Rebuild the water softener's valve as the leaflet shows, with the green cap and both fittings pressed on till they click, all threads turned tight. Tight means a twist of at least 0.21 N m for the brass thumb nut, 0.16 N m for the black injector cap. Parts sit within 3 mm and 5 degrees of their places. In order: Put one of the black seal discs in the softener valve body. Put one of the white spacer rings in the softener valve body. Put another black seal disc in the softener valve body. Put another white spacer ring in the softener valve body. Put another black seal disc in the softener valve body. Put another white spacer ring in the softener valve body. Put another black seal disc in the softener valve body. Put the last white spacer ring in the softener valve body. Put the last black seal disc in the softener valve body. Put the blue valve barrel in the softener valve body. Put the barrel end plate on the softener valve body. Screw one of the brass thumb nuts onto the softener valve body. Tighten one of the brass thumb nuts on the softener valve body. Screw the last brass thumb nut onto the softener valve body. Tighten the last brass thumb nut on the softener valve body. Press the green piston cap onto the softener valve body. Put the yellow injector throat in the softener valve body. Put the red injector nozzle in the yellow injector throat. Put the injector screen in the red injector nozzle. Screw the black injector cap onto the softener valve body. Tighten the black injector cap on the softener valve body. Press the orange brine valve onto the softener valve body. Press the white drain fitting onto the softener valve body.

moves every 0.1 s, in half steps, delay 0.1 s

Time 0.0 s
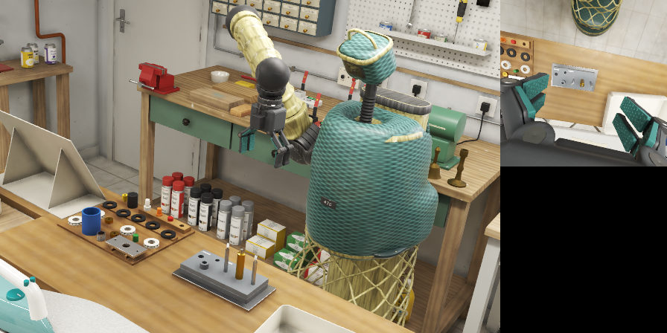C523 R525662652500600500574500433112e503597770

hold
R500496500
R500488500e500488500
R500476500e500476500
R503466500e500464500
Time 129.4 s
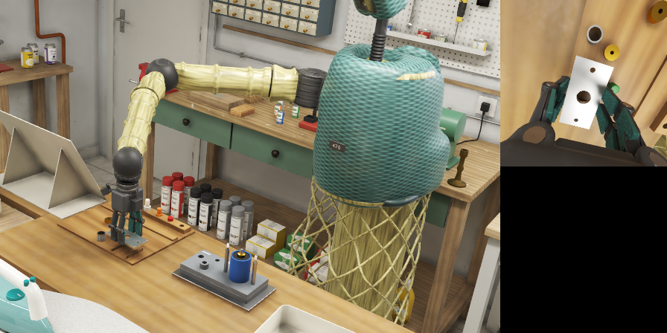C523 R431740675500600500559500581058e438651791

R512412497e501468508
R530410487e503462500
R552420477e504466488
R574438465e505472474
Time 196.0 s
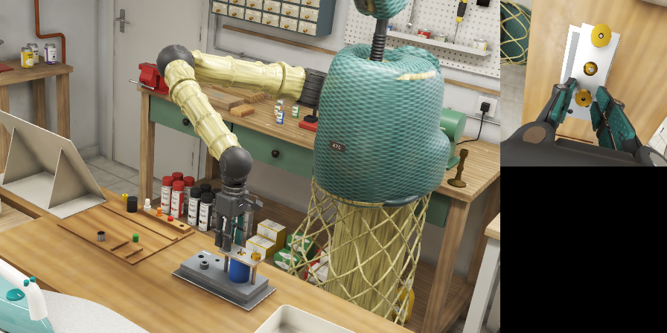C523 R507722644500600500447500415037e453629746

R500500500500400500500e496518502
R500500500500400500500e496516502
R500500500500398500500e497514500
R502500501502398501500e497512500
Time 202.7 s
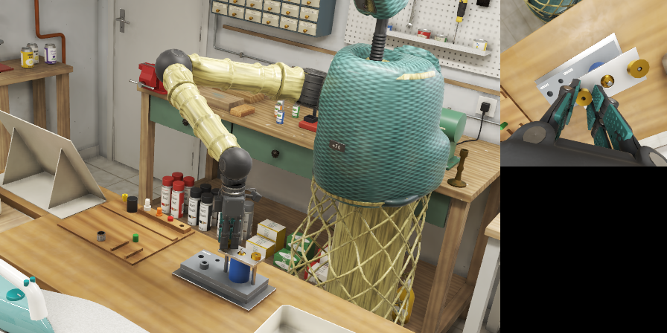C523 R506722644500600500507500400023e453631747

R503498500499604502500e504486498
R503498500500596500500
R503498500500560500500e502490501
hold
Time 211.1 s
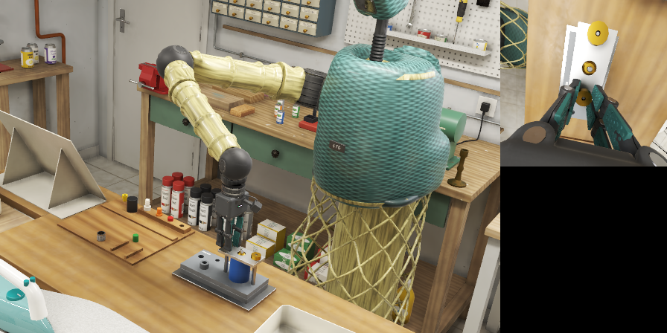C523 R506722644500600500432500426023e453629746

hold
hold
R503498500500498500514
hold
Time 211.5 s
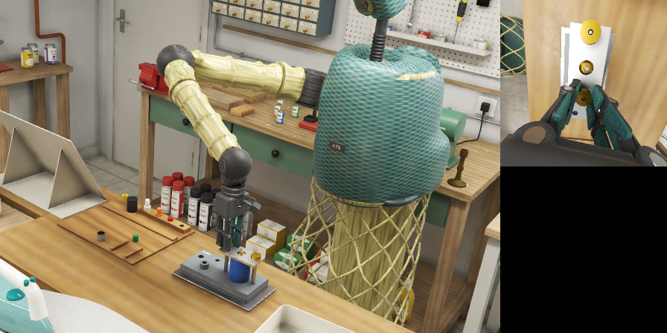C523 R506722644500600500429500430023e453628746

hold
R500498500
R500498500500498500500
R500500500500488500500
R500502500500474500500e498510499
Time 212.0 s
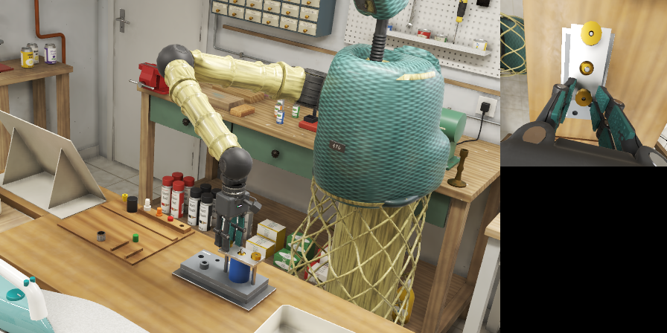C523 R507722644500600500430500429037e454628746

R500502500500444500500e497512500
R500500500500414500500e496514502
R500500500500402500500e496514502
R501500498500400500500e496514502
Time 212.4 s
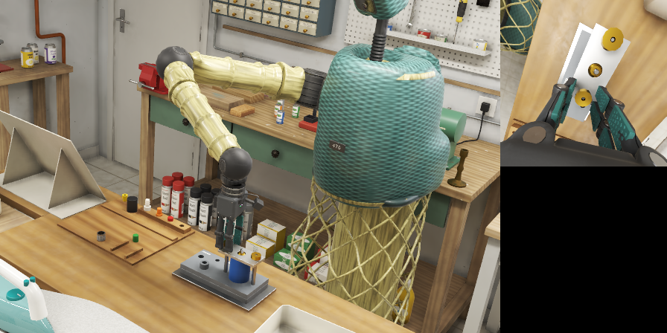C523 R507722644500600500464500407037e453630746

R500500500500398500500e496516502
R500500500500400500500e497514500
R502500501500400500500e498512499
R502500501500400500500e498508503
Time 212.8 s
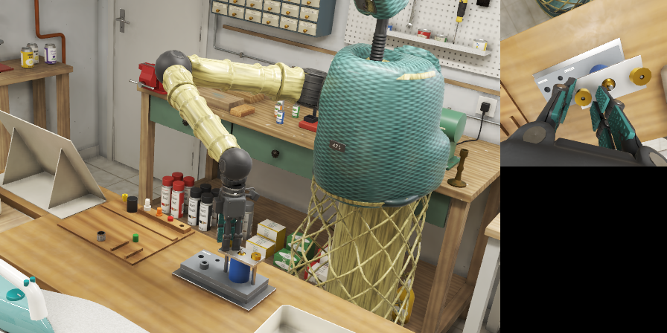C523 R507722644500600500539500408037e452633747

R500500500500398500500e498508503
R500498500500398500500e498514499
R500500500500400500500
R501500498500400500500e500510497
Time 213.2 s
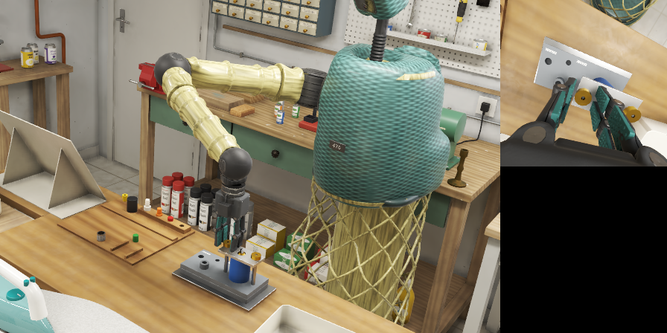C523 R507722644500600500592500461037e451636747

R501498498500398500500e498514499
R502500501500398500500e498510503
R502502501500400500500e499508502
R500500500500400500500e498508503
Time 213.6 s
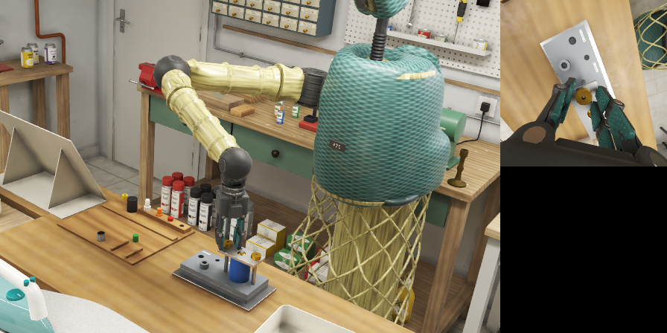C523 R507722644500600500593500536037e451638748

R501498498500400500500e498506503
R503500500500398500500e498506503
R502500501500400500500e498506503
R500500500500400500500e498506503
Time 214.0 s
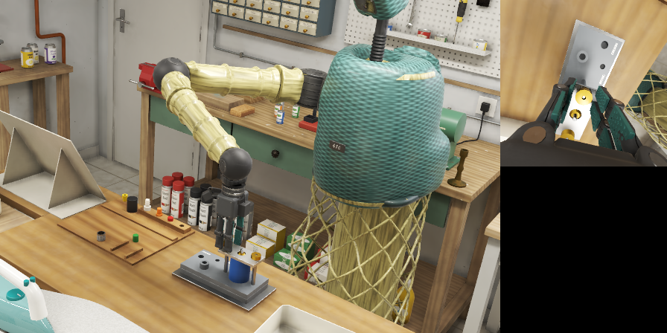C523 R507722644500600500551500586037e451640748

R500500500500398500500e498506503
R501500498500400500500e498506503
R501500498500400500500e498506503
R500500500500398500500e498506503
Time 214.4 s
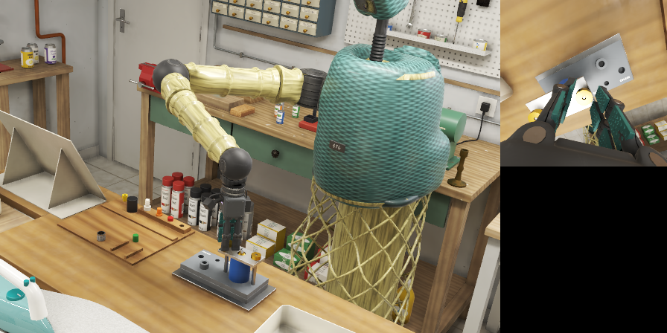C523 R507722644500600500477500597037e450641748

R500500500500398500500e498506503
R500500500500400500500e498506503
R500498500500400500500e498508503
R500498500500400500500e499506502
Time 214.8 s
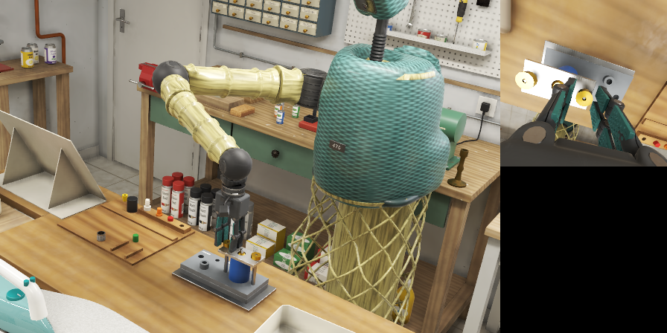C523 R507722644500600500411500546037e450642748

R502500501500400500500e499506502
R503500500500406500500e499504502
R501500498500442500500
hold
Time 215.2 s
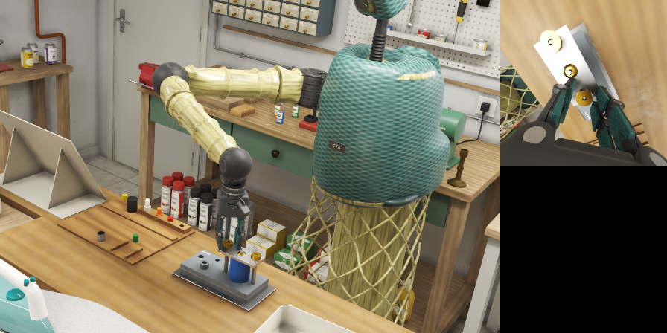C523 R507722644500600500404500474037e450644749

R500500500500498500500
R500500500500500500477
hold
hold
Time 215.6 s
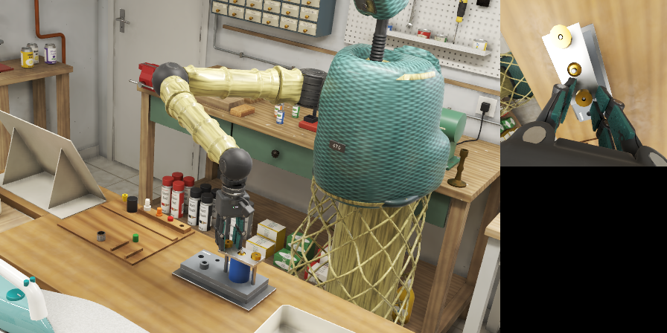C523 R507722644500600500406500465037e450644748

hold
hold
hold
R502498501500544500500e500500500
R502498501500586500500e500498500
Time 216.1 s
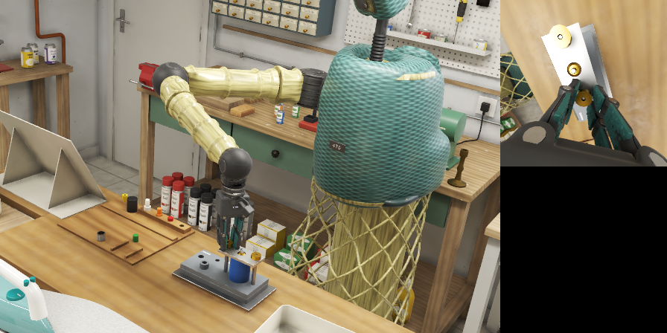C523 R507722644500600500406500465025e450644748

R502498501500602500500e501496498
R502498501500604500500e502494497
R503498500500604500500e501494498
R503498500500602500500e501494498
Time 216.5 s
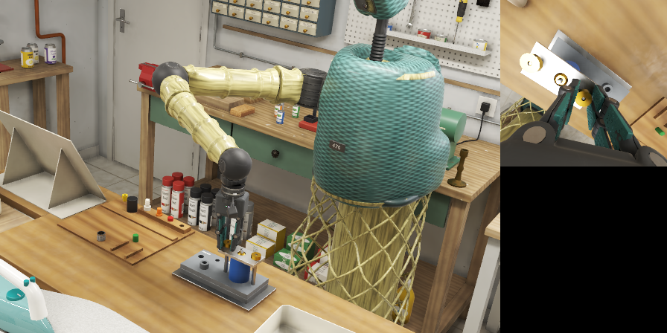C523 R506722644500600500406500535025e450643748

R503498500500602500500e502492497
R504498501500604500500e502494497
R504498501500604500500e502494497
R504498501500604500500e502492497
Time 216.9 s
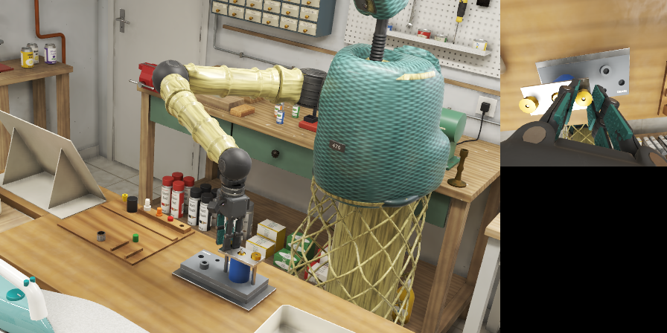C523 R506722644500600500449500586025e450642748

R504498501500604500500e502492497
R506498499500604500500e502492497
R504498498500602500500e502492497
R504498498500602500500e502492497
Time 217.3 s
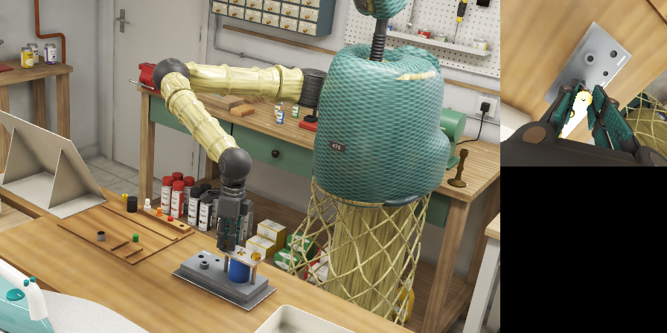C523 R506722644500600500534500594025e450640748

R504498498500602500500e502492497
R504498498500604500500e502492497
R504498498500604500500
R504498498500604500500e504490495
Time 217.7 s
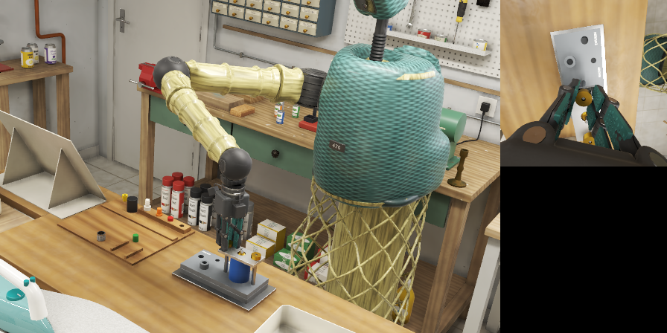C523 R506722645500600500590500543025e451638748

R504498498500604500500e502494497
R502498497499604502500e504492495
R502498497499604502500
R502498497499604502500e503486500
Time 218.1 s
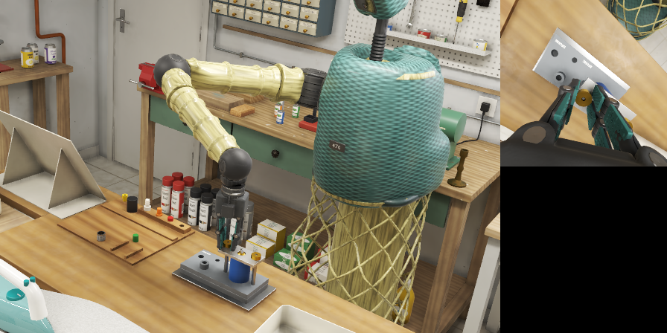C523 R506722645500600500595500468025e451636747

R502498497499602502500e502494497
R502498497499602502500
R501498498500604500500e504482498
R501498498500604500500e502488501
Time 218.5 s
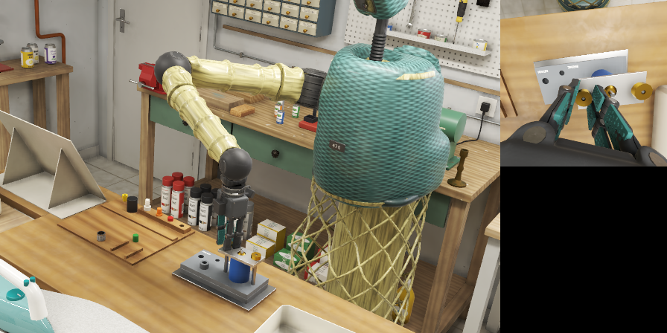C523 R507722645500600500545500410025e452633747

R501498498499604502500e503488500
R501498498499602502500e503486500
R501498498500602500500e504484498
R501498498500596500500e503484500
